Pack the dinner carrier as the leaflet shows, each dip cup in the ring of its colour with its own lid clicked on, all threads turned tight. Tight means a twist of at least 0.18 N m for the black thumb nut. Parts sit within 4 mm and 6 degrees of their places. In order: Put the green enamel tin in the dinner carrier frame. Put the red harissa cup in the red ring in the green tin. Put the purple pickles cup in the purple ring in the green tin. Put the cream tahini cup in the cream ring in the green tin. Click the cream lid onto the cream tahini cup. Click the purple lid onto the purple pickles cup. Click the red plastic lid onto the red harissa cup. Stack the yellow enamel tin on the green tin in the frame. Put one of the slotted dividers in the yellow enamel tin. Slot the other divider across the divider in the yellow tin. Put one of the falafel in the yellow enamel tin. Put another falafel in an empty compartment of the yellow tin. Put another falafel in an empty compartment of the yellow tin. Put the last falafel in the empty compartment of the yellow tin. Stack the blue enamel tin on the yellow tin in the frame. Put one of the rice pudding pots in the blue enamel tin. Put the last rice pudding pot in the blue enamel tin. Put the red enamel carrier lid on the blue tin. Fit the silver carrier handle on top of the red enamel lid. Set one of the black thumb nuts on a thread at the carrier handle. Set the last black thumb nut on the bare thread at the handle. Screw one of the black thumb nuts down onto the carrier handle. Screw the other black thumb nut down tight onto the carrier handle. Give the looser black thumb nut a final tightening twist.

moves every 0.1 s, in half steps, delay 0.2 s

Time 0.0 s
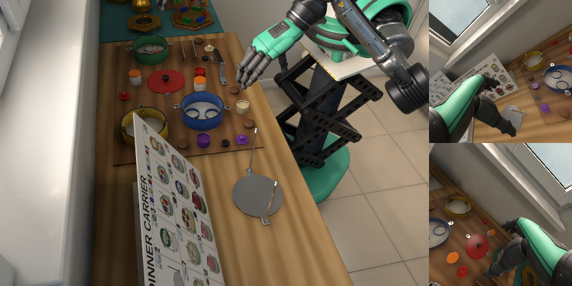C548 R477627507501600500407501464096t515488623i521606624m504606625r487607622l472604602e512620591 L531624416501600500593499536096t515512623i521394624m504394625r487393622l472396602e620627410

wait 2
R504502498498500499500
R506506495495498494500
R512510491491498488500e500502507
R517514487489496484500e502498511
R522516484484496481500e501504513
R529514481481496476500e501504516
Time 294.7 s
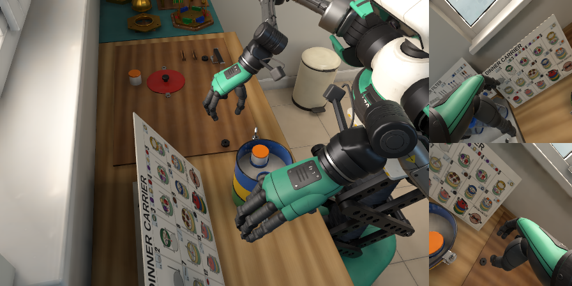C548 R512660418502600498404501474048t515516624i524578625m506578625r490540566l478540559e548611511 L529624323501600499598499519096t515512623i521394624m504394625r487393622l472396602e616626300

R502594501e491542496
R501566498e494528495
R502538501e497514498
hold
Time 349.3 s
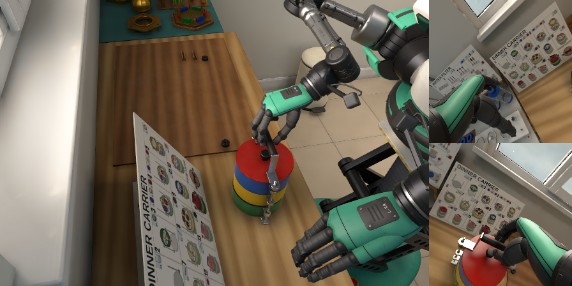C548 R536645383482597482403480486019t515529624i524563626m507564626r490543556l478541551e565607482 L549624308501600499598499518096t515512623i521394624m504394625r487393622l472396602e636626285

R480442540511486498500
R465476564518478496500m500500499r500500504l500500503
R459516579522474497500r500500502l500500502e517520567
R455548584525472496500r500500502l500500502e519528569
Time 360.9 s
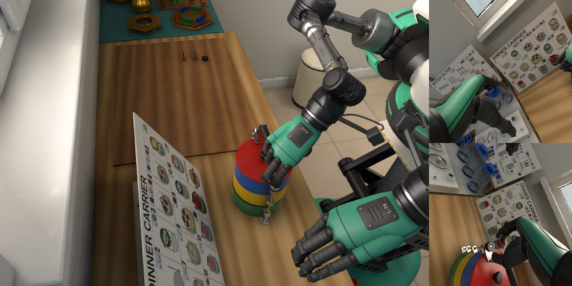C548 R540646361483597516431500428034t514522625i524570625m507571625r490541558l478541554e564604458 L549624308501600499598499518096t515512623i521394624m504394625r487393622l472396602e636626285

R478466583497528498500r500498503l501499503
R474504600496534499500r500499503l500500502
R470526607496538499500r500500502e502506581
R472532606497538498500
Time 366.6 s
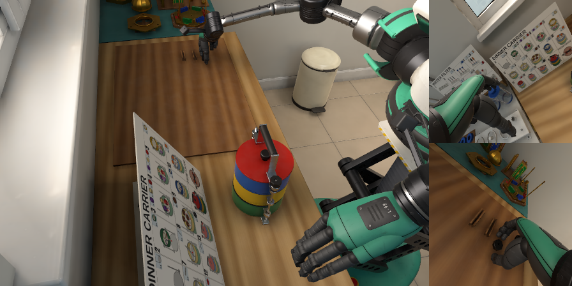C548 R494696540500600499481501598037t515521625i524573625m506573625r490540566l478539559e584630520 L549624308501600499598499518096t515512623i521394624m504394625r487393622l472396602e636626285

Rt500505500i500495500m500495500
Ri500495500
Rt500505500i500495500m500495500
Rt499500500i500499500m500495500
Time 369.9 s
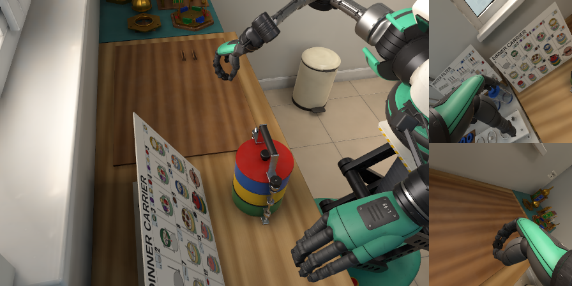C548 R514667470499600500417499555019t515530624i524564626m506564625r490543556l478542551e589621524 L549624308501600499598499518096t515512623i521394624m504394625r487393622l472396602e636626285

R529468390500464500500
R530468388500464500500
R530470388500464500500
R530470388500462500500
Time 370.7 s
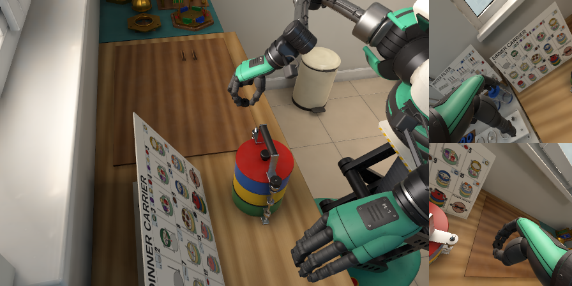C548 R526655425499600500400499508019t515530624i524564626m506564625r490543556l478542551e575612507 L549624308501600499598499518096t515512623i521394624m504394625r487393622l472396602e636626285

R521476421500474500500e478488452
R514484448498482499500e488490469
R508494476
hold
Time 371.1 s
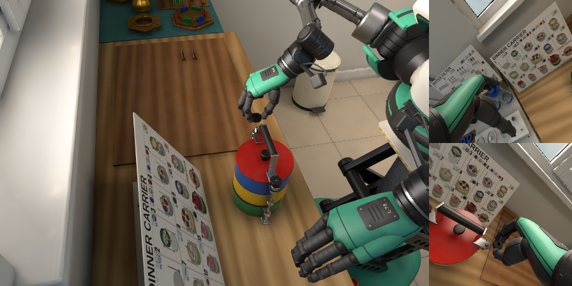C548 R532649405499600500401499486019t515530624i524564626m506564625r490543556l478542551e569607495 L549624308501600499598499518096t515512623i521394624m504394625r487393622l472396602e636626285

hold
hold
hold
hold
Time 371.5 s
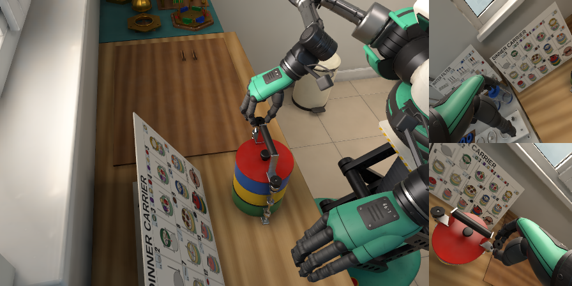C548 R533648402500600499402499482019t515530624i524564626m506564625r490543556l478542551e569607493 L549624308501600499598499518096t515512623i521394624m504394625r487393622l472396602e636626285

hold
R499502502
R498506503
R496510505
R496512505498500499500
R498512503
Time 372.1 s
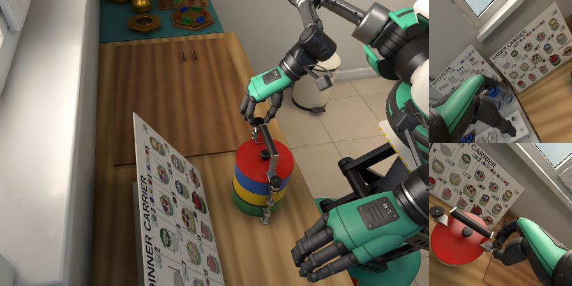C548 R532649403499600499402499482019t515530624i524564626m506564625r490543556l478542551e569607494 L549624308501600499598499518096t515512623i521394624m504394625r487393622l472396602e636626285

R499510504
R500508503
R500508500
R500508500
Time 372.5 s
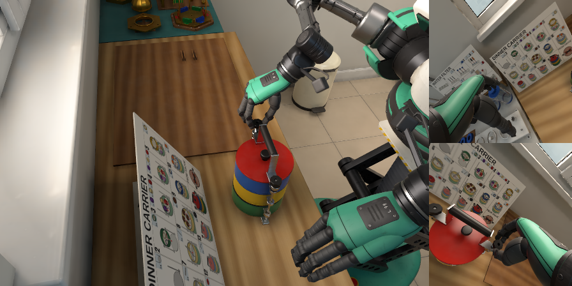C548 R532651403500600498402500482019t515530624i524564626m506564625r490543556l478542551e569609495 L549624308501600499598499518096t515512623i521394624m504394625r487393622l472396602e636626285

R500508500
R500508500
R500510500
R503510500
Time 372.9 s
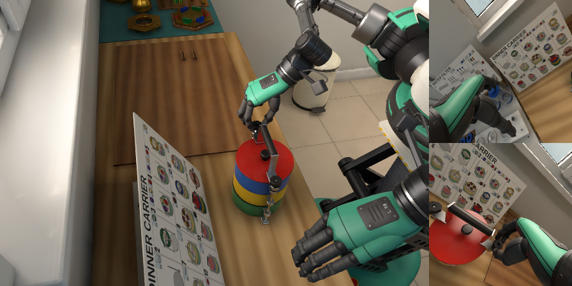C548 R532653403500600498402500482019t515530624i524564626m506564625r490543556l478542551e568609495 L549624308501600499598499518096t515512623i521394624m504394625r487393622l472396602e636626285

R502510501
R500510500
R500512500
R502498501
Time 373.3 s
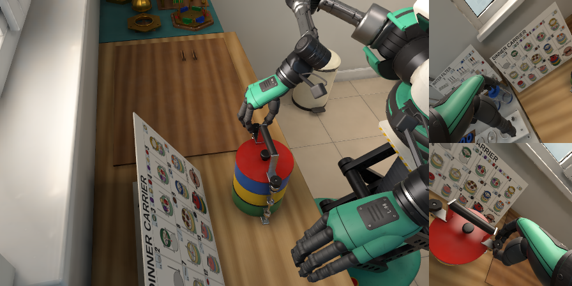C548 R532655403500600498402500482019t515530624i524564626m506564625r490543556l478542551e568610495 L549624308501600499598499518096t515512623i521394624m504394625r487393622l472396602e636626285

hold
Rt501513496i499490496m499495498
hold
hold
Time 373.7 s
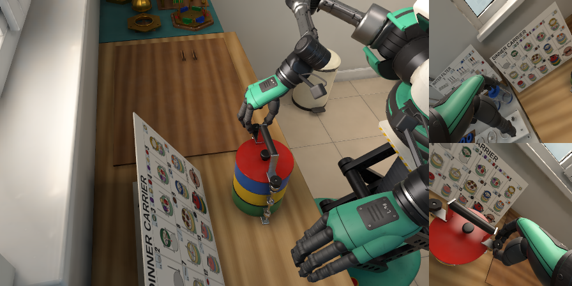C548 R532655403500600498402500482019t515530624i524564626m506564625r490543556l478542551e568610495 L549624308501600500598499518096t515512623i521394624m504394625r487393622l472396602e636626285

hold
Rt501511497i499492498m500496499
Rt500504499i500497499m500499499
Rt500499500i500501500m500501500
R500500500t500499500i500501500m500501500
Rt500498500i500502500m500502500
R500498500t500498500i500502500m500502500
R500486500t500494500i500505500m500505500r500499501l500500501
R500474500t500493500i499506500m500506500r500498503l501498503
R501468498r500497505l501497504
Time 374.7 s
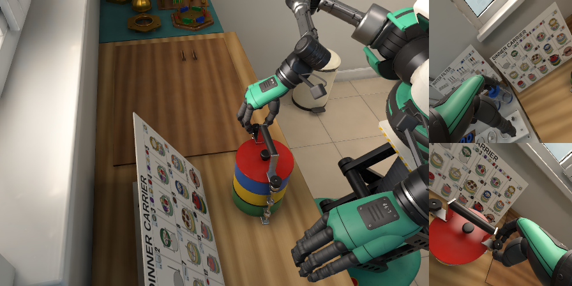C548 R532655403500600498402500482024t515528624i525567625m506567625r490543556l478542551e568611495 L549624308501600499598499518096t515512623i521394624m504394625r487393622l472396602e636626285

R503472500500500497500m501503500r500498506l500499504
R503482500l500500503
Rl500500503
R500498500r500500502
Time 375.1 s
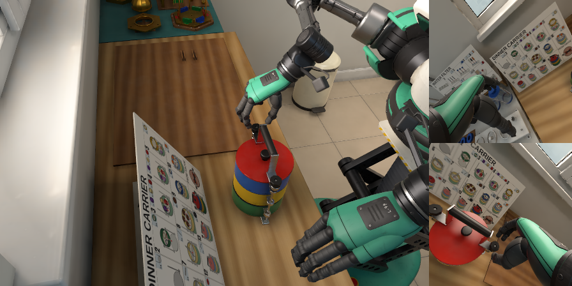C548 R532650403500600498402500482036t515521624i524573625m506572625r490540561l478540555e568609494 L549624308501600499598499518096t515512623i521394624m504394625r487393622l472396602e636626285

Rr500500502
Rr500500502l500500501
Rr500500502l501500501
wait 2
Rt500499500i500502500m500499500l500500501
Rt500492501i499510502m499491496
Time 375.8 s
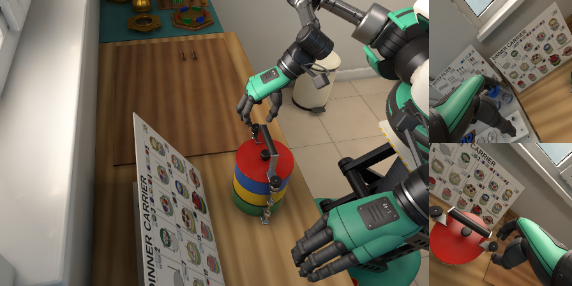C548 R532649403501600498402501482037t515521624i524573625m507573625r490540566l479540559e569609494 L549624308501600499598499518096t515512623i521394624m504394625r487393622l472396602e636626285

Rt500481501i496521501m498478480
Rt500473500i494524500m499473461
Rt500475498i493521497m501481456
Rt500484497i495513496m501493471
Ri497506498m501498490
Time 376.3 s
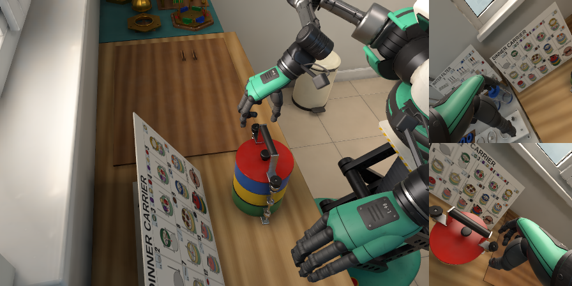C548 R532649403501600498402501482053t515504626i520593627m505551604r490540566l479540560e569609494 L549624308501600499598499518096t515512623i521394624m504394625r487393622l472396602e636626285

Rm500500496
Rm500500498
hold
hold
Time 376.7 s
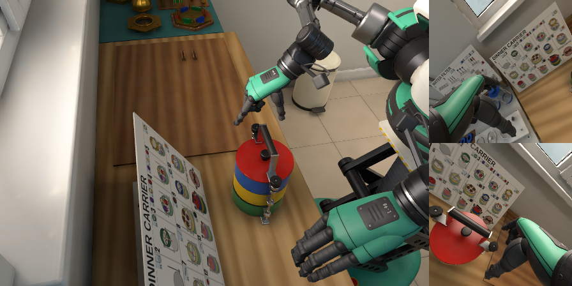C548 R532649403501600498402501482070t515488623i515604624m506543576r490540566l479540560e569609494 L549624308501600499598499518096t515512623i521394624m504394625r487393622l472396602e636626285

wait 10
R499514502t500504501i500499500
R497528500t500512501i500494501
R497534500t500517501i500489501
R499526502t500515501i500490500
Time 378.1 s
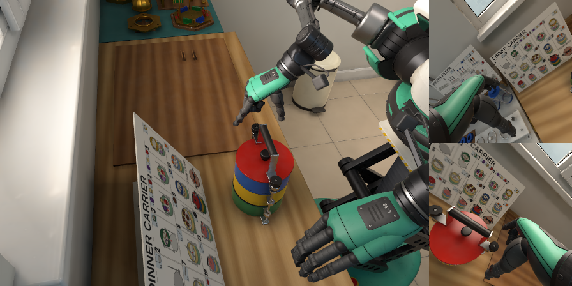C548 R532651403501600498402501482068t515490623i515603625m506543574r490540566l479540560e568609494 L549624308501600499598499518096t515512623i521394624m504394625r487393622l472396602e636626285

R502516501t500513500
R502506501t500513500i500492499
Rt500512500i500489500
Rt500510500i500488500
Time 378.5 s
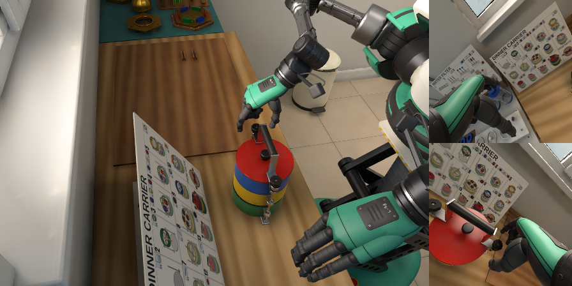C548 R532655403501600498402501482043t515509624i515590625m506543574r490540566l479540560e568611495 L549624308501600499598499518096t515512623i521394624m504394625r487393622l472396602e636626285

Rt500502500i500488500
Rt500501500i500495500
Rt500501500i500495500
Rt500503500
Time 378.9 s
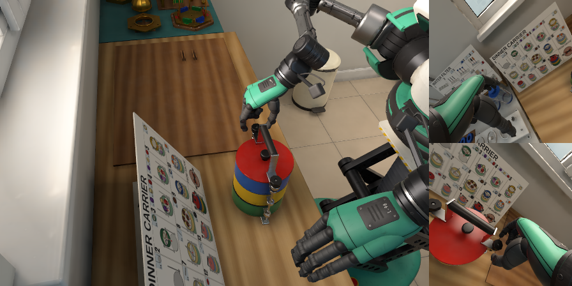C548 R531655403501600498402501482026t515518624i515576625m506543574r490540566l479540560e568611495 L549624308501600499598499518096t515512623i521394624m504394625r487393622l472396602e636626285

Ri500495499m500500499r500500499l500500499
Rt500502500i500497500m500501500r500501500l500499500
Rt500504500i500495500r500500501
Rt500504500m500500501r500500501
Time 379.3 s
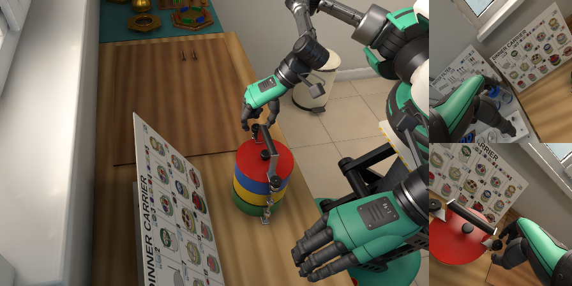C548 R531655403501600498402501482022t515521624i515572625m506543574r490540566l478540559e568611495 L549624308501600499598499518096t515512623i521394624m504394625r487393622l472396602e636626285

Rt500505500i500495500
Rt500504500i500495500
Rt500504500i500495500
Rt500504500i499500500
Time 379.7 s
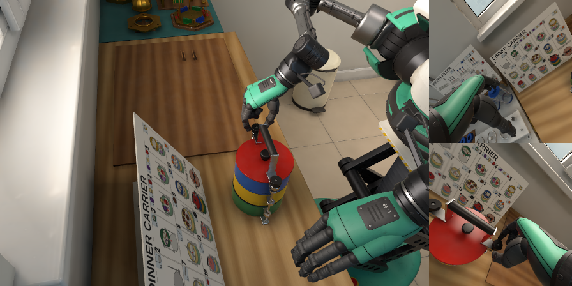C548 R531655403501600498402501482016t515525624i516568626m506543574r490540567l478539560e568611495 L549624308501600499598499518096t515512623i521394624m504394625r487393622l472396602e636626285

Rt500505500
Rt500502499i500495499r500500499
Rt500505499i501490498m500500498r500500498l501501498
R500500500t501507498i502488497m500500497r500500497
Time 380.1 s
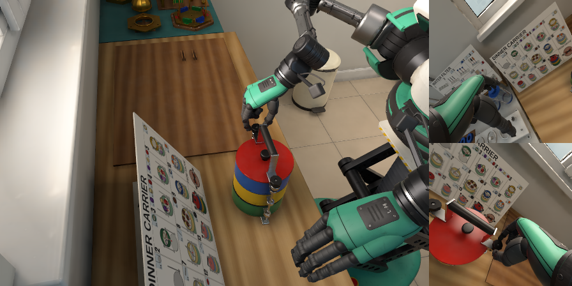C548 R531655403501600498402501482013t515528625i515568626m506543575r490540567l478539560e568611495 L549624308501600499598499518096t515512623i521394624m504394625r487393622l472396602e636626285

Rm500500497r500500497l501501497
Rt501508498m500500497r500500497
Rm500500497r500500497l501500498
Rm500500497r500500497l500500498
Rm500500497r500500497l500500498
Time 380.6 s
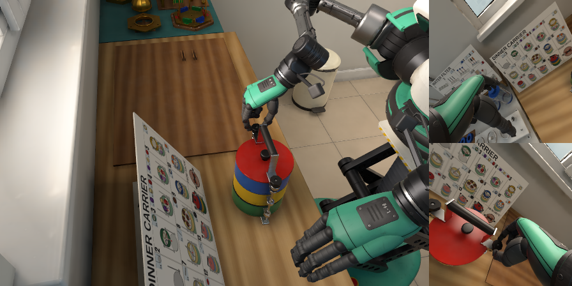C548 R531655404501600498402501482011t515528624i516565625m506544571r490540563l479540557e568611495 L549624308501600499598499518096t515512623i521394624m504394625r487393622l472396602e636626285

hold
Rm500500497r500501497l500501498
hold
Rm500500497l500501498
Rm500501497r499501498l500501498
